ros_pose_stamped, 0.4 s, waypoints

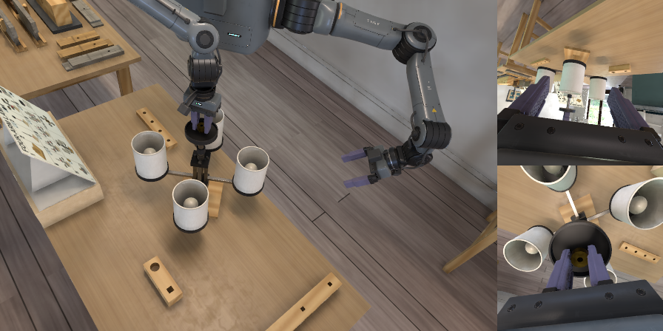R 338 30 392, 0 0 -100, -11 -99 0, 27. L 312 499 310, 7 -78 -62, 100 9 0, 94. Base. Camera 1064 212 1145, -63 -2 -77, -18 98 12
right_pose: {position: {x: 0.3382, y: 0.0301, z: 0.3918}, orientation: {x: -0.998, y: 0.056, z: 0.001, w: 0.001}}
right_gripper: {position: 0.0270}
left_pose: {position: {x: 0.3124, y: 0.4988, z: 0.3101}, orientation: {x: 0.608, y: 0.664, z: -0.294, w: 0.322}}
left_gripper: {position: 0.0938}
base: {forward: 0.0000, left: 0.0000, turn_left: 0.000}

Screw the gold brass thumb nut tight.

right_pose: {position: {x: 0.3382, y: 0.0300, z: 0.3898}, orientation: {x: -0.877, y: 0.481, z: 0.000, w: 0.001}}
right_gripper: {position: 0.0002}
left_pose: {position: {x: 0.3122, y: 0.4988, z: 0.3100}, orientation: {x: 0.609, y: 0.663, z: -0.295, w: 0.320}}
left_gripper: {position: 0.0940}
base: {forward: -0.0003, left: 0.0003, turn_left: 0.000}
